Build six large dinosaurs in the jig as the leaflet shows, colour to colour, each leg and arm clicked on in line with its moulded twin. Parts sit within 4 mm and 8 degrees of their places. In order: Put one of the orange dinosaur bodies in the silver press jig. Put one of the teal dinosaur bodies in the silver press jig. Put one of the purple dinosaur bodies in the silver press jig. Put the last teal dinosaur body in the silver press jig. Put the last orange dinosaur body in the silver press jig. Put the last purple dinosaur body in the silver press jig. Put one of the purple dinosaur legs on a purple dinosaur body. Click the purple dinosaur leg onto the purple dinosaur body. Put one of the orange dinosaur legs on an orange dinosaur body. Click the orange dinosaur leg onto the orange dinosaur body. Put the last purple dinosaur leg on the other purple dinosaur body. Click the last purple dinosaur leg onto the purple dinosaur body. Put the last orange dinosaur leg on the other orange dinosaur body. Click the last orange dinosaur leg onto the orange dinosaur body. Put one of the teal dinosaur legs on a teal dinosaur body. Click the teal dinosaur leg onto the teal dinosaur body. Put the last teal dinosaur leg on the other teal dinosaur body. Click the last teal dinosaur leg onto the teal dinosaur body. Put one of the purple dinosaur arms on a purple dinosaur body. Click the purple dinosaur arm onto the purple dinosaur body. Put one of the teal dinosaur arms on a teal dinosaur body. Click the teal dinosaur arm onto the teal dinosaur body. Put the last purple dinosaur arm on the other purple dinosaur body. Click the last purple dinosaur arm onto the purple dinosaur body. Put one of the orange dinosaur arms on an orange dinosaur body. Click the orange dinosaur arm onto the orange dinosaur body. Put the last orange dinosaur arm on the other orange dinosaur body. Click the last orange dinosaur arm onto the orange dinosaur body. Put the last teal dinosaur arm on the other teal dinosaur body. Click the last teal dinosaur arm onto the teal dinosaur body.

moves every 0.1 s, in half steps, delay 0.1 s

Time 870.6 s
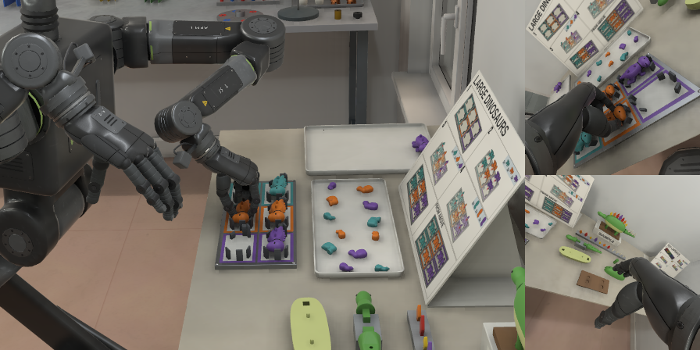C527 R451626487500600500597500475096t515488623i521606624m504606625r487607622l472604602e368622469 L482695597503600506400503506009t515469624i516436626m507455563r490458556l478458551e495630662

L501492502t500503500i500498500
L501474502t500509500i500492500m500501504r500500503l501502502e499472494
L502458504t500514500i500487500m500502507r500501504l500501503e500444496
L518450516500498500500t500514500i500488500m500502507r500502507l501502506e498440521
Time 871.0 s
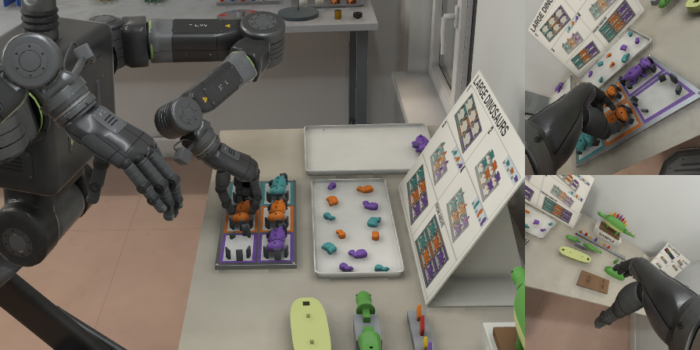C527 R452626487500600500597500475096t515488623i521606624m504606625r487607622l472604602e368622469 L482690597503600506400503506021t515477625i516427626m507456567r490459559l478459553e495625662

L541454532m499500506l500501504e493454553
L570470552498496501500t500504500i499498500m499500505r500500504e486472590
L586486564r500500502l500500502
L594496572498496501500m500500502r500500502
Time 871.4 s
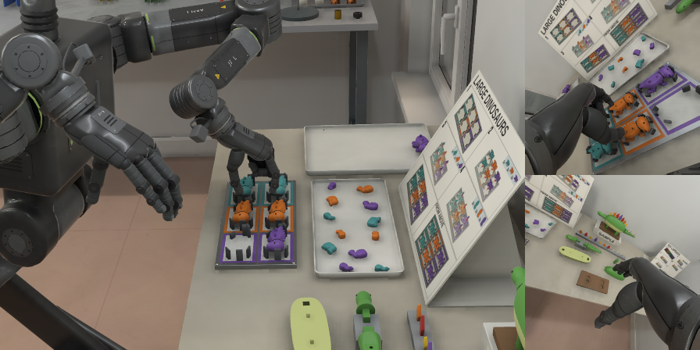C527 R452626487500600500597500475096t515488623i521606624m504606625r487607622l472604602e368622469 L494684606502600505400502504033t515486625i515421626m506457574r490460564l478460557e492618678

L593498570498496501500r500500502
L595498569l501500501
L595498569497496499500
L593498570497496499500
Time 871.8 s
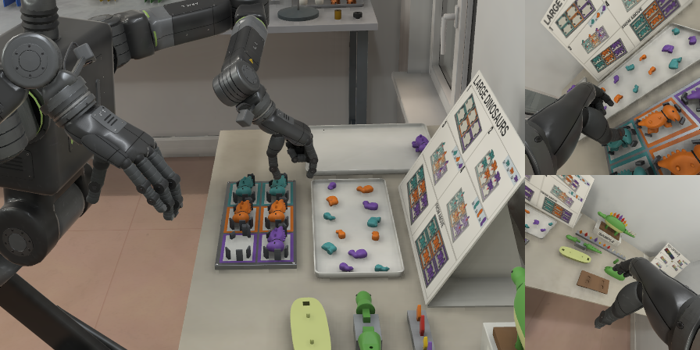C527 R451626487500600500597500475096t515488623i521606624m504606625r487607622l472604602e368622469 L513684619501600504400501502033t515486625i515421626m506457574r490460566l479461559e485619696

L593498570497496499500l500500501
L593498570498496501500
L593500570
L595500569497496499500
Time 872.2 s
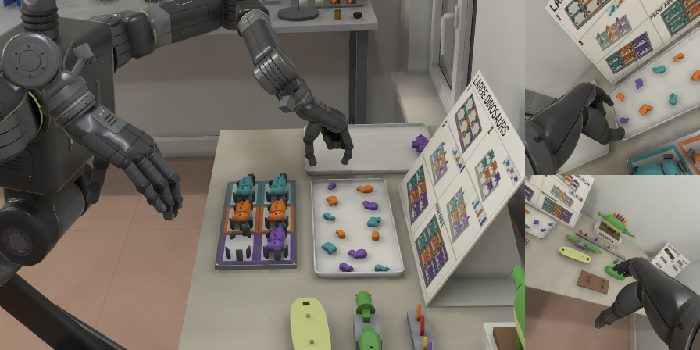C527 R451626487500600500597500475096t515488623i521606624m504606625r487607622l472604602e368622469 L532684633500600503400500499033t515486625i515421626m506457574r490460566l478461560e480620705

L592498568497496499500e491500513
L592498568497494499500e494496507
L592498568
L593498570499496498500
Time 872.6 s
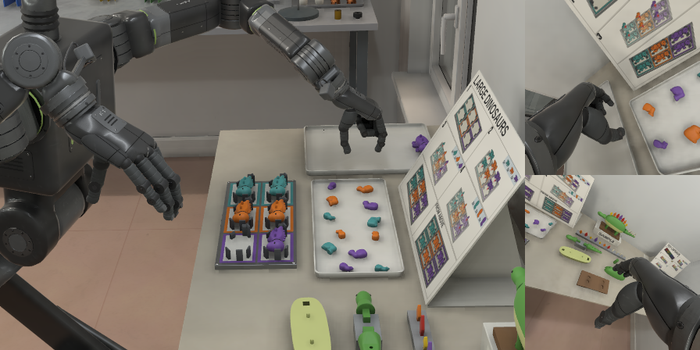C527 R452626487500600500597500475096t515488623i521606624m504606625r487607622l472604602e368622469 L549684645500600502400500496033t515486625i515421626m506457574r490460566l478461560e478620707

L595498569499496498500
L594498567497496499500
L594498567497496499500
L592498568499496498500
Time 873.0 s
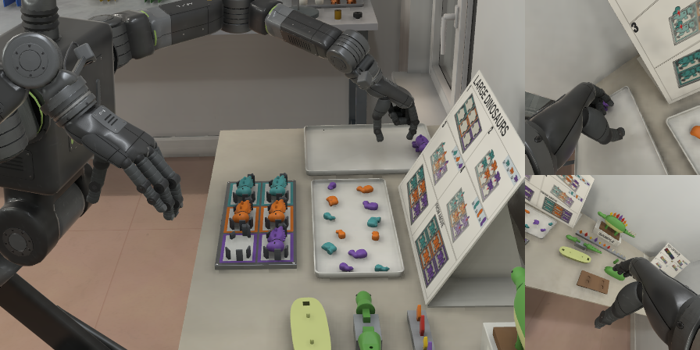C527 R452626487500600500597500475096t515488623i521606624m504606625r487607622l472604602e368622469 L568684659500600501400500494033t515486625i515421626m506457574r490460566l478461560e480622704

L586502564500496500500
L568510548e528514450
L543518531499498498500
L522516514
